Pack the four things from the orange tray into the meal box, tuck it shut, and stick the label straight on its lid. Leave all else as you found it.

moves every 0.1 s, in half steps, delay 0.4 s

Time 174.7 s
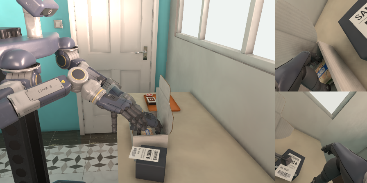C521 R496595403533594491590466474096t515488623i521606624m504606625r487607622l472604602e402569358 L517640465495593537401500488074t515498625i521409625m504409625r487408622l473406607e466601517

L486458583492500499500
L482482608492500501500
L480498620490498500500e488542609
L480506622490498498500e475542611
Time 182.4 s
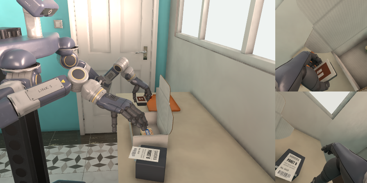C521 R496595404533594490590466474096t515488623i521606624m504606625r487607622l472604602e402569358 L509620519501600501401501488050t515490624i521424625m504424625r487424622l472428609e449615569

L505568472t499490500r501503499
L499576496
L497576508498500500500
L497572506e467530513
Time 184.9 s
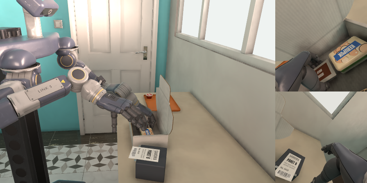C521 R496595403533594491590466474096t515488623i521606624m504606625r487607622l472604602e402569358 L514646490500600500401500488055t515492624i521422625m504422626r487421622l472426609e452620553

L498498502
L498484502
L498460502
L498436502
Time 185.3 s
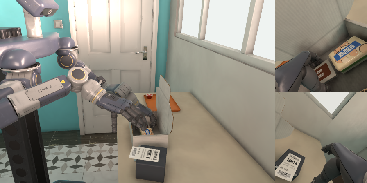C521 R496595403533594491590466474096t515488623i521606624m504606625r487607622l472604602e402569358 L514646490500600500401500488071t515497625i521412625m504411626r487411622l472409608e452620553

L498416500
L496410512e539460498
L493416529e528464513
L488442561e502484535
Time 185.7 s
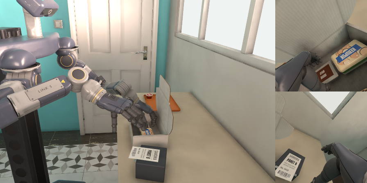C521 R496595403533594491590466474096t515488623i521606624m504606625r487607622l472604602e402569358 L513640490500600500401500488069t515496625i521412625m504411626r487411622l472409608e453619553

L482478596e468512559
L480502618e441530573
L479510624e429532571
L483510623e427528563
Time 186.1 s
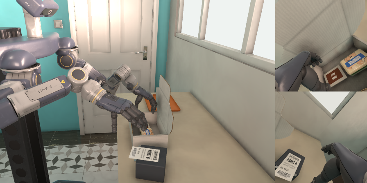C521 R496595403533594491590466474096t515488623i521606624m504606625r487607622l472604602e402569358 L513622494501600500401501488069t515496625i521412625m504411626r487411622l472409608e460611553

L492508622e428522553
L502506622e436516546
L510506621e445508539
L518506621e456500533
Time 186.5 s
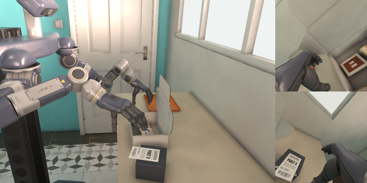C521 R496595404533594491590466474096t515488623i521606624m504606625r487607622l472604602e402569358 L509622520500600500401500488069t515496625i521412625m504411626r487411622l472409608e449616568

L525504620e467492529
L529504620e477488529
L531504621e485482528
L529504618e493478527
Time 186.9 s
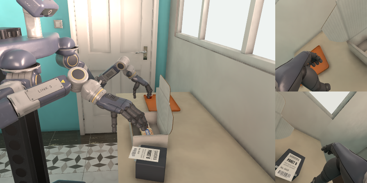C521 R496595404533594491590466474096t515488623i521606624m504606625r487607622l472604602e402570358 L510624547500600500401500488069t515496625i521412625m504411626r487411622l472409608e434620579

L529502618e498476526
L528502614e504472525
L525502604e508470524
L520502586
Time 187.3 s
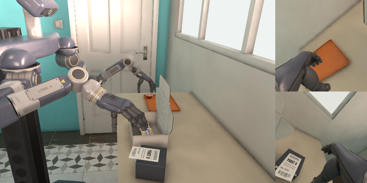C521 R496595404533594491590466474096t515488623i521606624m504606625r487607622l472604602e402569358 L517625574500600500401500488069t515496625i521412625m504411626r487411622l472409608e428617585

L514500561
L509500534
L502498512
L498498502
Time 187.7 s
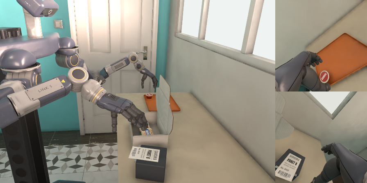C521 R496595404533594491590466474096t515488623i521606624m504606625r487607622l472604602e402569358 L524626598500600499401500488069t515496625i521412625m504411626r487411622l472409608e429611591

hold
hold
hold
hold
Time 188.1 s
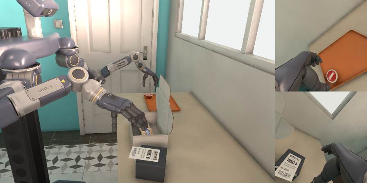C521 R496595404533594490590466474096t515488623i521606624m504606625r487607622l472604602e402569358 L525626605500600500401500488069t515496625i521412625m504411626r487411622l472409608e430608593

L498500498
hold
L498498498
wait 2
L498518500r500501500l500501501
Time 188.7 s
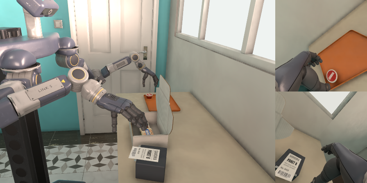C521 R496595404533594490590466474096t515488623i521606624m504606625r487607622l472604602e402569358 L525626605500600500401500488069t515496625i521412625m504411626r487411622l472409608e430609593

L498540500t500495500i500503500m500501499
L498552500t500498500i500501500m500502500
L498554500t500496500i500502500
L498550500t500501500i500499500m500501500
L498542500
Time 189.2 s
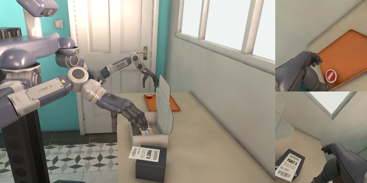C521 R496595404533594491590466474096t515488623i521606624m504606625r487607622l472604602e402569358 L525629604500600500401500488069t515495625i521412625m504411626r487411622l472409609e430609592

L498536500
L498530500
L498518500e496502499
hold
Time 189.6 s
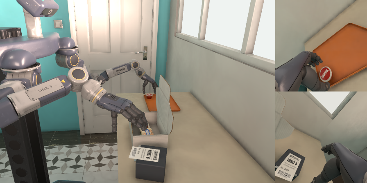C521 R496595404533594491590466474096t515488623i521606624m504606625r487607622l472604602e402569358 L525641604500600500401500488065t515493625i521413625m504413625r487411622l473411609e428614589

hold
hold
Lt500496500i500505500m500505500r500504500l500503500
Ll500503500
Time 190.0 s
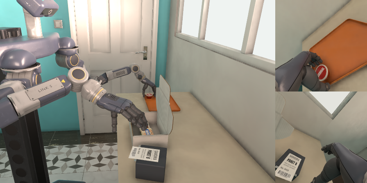C521 R496595404533594490590466474096t515488623i521606624m504606625r487607622l472604602e402569358 L526646604500600500401500488066t515494625i521413625m504413625r487411622l473411609e427617587

Lt500496500i500505500m500505500r500504500l500501499
Lt500496500i500505500m500505500r500505500l499498499
Lt500496500i500505500m500505500l499497498
Lt500496500i500505500m500505500r500505500l499495498
Lt500495500i500505500m500505500r500505500l499492498
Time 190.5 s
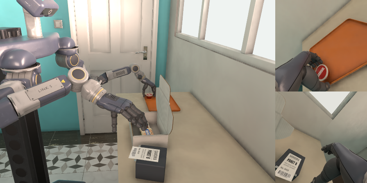C521 R496595404533594491590466474096t515488623i521606624m504606625r487607622l472604602e402569358 L525646604500600500401500488060t515492624i521417625m504417625r488415622l473417611e427616587

Li500505500m500505500r500505500
Lt500495500i500505500m500505500r500506500
Lt500500499i500505500m500505500r500506500
Lt500501500i500505500m500505500r500506499
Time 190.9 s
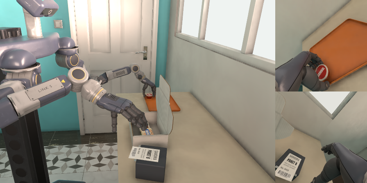C521 R496595404533594491590466474096t515488623i521606624m504606625r487607622l472604602e402569358 L525646604500600500401500488051t515489624i521423625m504423625r488420622l473417611e427616587

Li500505500m500505500r500506500
Li500505500m500505500r500506500
Lt500498500i500501500m500501500r500506500
Lt500493499i500501499
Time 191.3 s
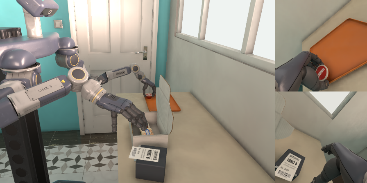C521 R496595404533594491590466474096t515488623i521606624m504606625r487607622l472604602e402569358 L525646604500600500401500488043t515487624i521429625m504429625r488428622l472410609e427616587

Lt501488499i499503499m500501499
L498484500i499504499
L498458500i500506499m500504499r500502500
L497434491t500492500i500507499m500505499
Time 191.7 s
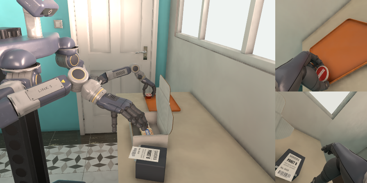C521 R496595404533594491590466474096t515488623i521606624m504606625r487607622l472604602e402569358 L526646604500600500401500488042t515489624i521432626m504432626r488435622l472410609e427616587

L494422477t500494500i500506499
L487432447t500495500i500505499m500503499
L478458411t500494499i500504499e499506494
L474478386t500493499e496518485
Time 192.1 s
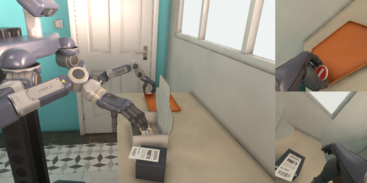C521 R496595404533594490590466474096t515488623i521606624m504606625r487607622l472604602e402569358 L525640604500600500401500488038t515485624i521432625m504431626r488437622l472410609e427615588

L471484380t500492499
L472484378t500491499i499505499m500503499
L472484378
L471486380m500504499e524506478
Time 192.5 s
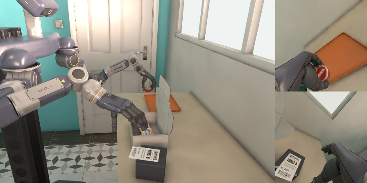C521 R496595404533594490590466474096t515488623i521606624m504606625r487607622l472604602e402569358 L522628590501600500401501488039t515486624i521432625m504432625r488438622l472410609e428614589

L473486380e532500479
L476486378e543498473
L478486379e554492466
L486484378e563486460
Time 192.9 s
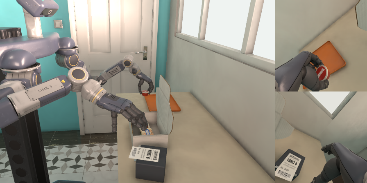C521 R496595404533594490590466474096t515488623i521606624m504606625r487607622l472604602e402569358 L516625562501600500401501487038t515485624i521432625m504432625r488438622l472410609e430619583

L492486377e571480451
L498486378e572474443
L504486379e572470433
L510488380e567468426
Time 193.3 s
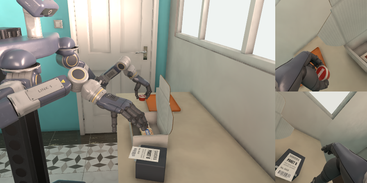C521 R496595404533594491590466474096t515488623i521606624m504606625r487607622l472604602e402569358 L511622535501600500401501487038t515485624i521432625m504432626r488438622l472410609e439618577

L512494380e558468420
L508514404e533486437
L503548446e499514469
L501572482e476532498
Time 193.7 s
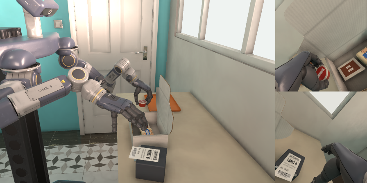C521 R496595404533594490590466474096t515488623i521606624m504606625r487607622l472604602e402569358 L511619508500600500401500487038t515485624i521432625m504432626r488438622l472410609e454613564

L498576502
L497564508
L499546504
L500528502
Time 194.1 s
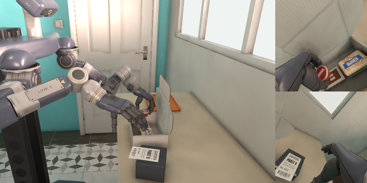C521 R496595403533594491590466474096t515488623i521606624m504606625r487607622l472604602e402569358 L513626490500600501401500487038t515485624i521432625m504432626r488438622l472410609e462610551

L498512502
Lt499493500i500505499
Lt499495500i500504499m501503499
Lt499494500
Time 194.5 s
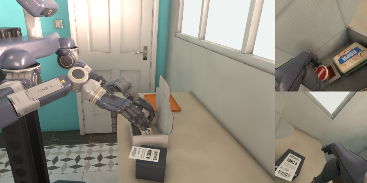C521 R496595404533594491590466474096t515488623i521606624m504606625r487607622l472604602e402569358 L513639490500600500401500488038t515485624i521432625m504432626r488438622l472410609e455617553

hold
Lm500503499
L499498504
hold
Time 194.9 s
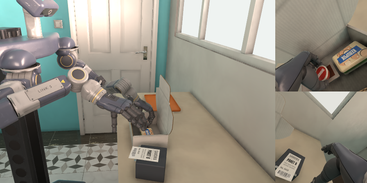C521 R496595403533594491590466474096t515488623i521606624m504606625r487607622l472604602e402569358 L513639490500600500401500488039t514486624i521432625m504432626r488438622l472410609e454618553

hold
hold
R505492517500498500500t500508501i500492501m500492500r500492500l500494503 Lt500497500i500502500m500502500
R515484533500494498500t500512501i500488501m500488500r500488500l500491505 Lt500500499i500501500m500501500
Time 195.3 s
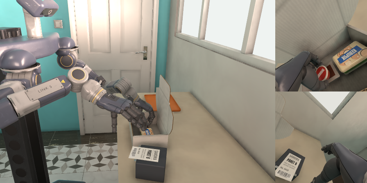C521 R496595403533594491590466474096t515488623i521606624m504606625r487607622l472604602e402569358 L514639491500600500401500488039t514486624i521433625m504432626r488438622l472410609e454618553

R525478547498492498500t500512501i500487501m500488500r500488500 L497498504t500501500i500499500m500498500r500498500l500499499
R529474556499492496500t500512500i500489500m500488500r500488500l501494503 Lt500502500i500497500m500497500r500497500l500497499
R534470564501490496500t500512500i500489500m500488500r500488500l501491503e572476516 Lt500503501i500496500m500496500r500495500l500496499
R537466571501488496500t500512500i500490500m500488500r500488500l501490502e575470525 L498494502t501507500i500488500m500488500r500491500l500494498
R536466573499488496500t500512500i500489500m500488500r500488500l500489501e574470529 L498470502t501511500i500482500m500482500r500477500l500489495
